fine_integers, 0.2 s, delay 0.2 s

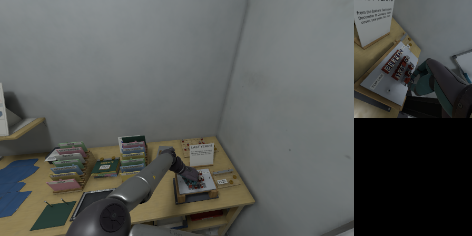R 380 50 132, -17 -1 -98, 7 -100 0, 2, tips 15 35 124, 16 59 125, 7 45 63, -11 42 56, -22 42 51. Base. Camera 31 149 785, 84 -6 -54, -7 -100 0
38011,4965,13239,31192,1047,-2756,195,1531,3485,12371,1579,5874,12489,687,4485,6276,-1056,4240,5614,-2201,4160,5137,0,0,0

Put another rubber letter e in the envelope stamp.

37858,5080,12168,31196,1040,-2776,0,1650,4679,11974,1782,4677,12017,684,4487,6268,-1077,4266,5578,-2136,4085,5158,-16,1,0
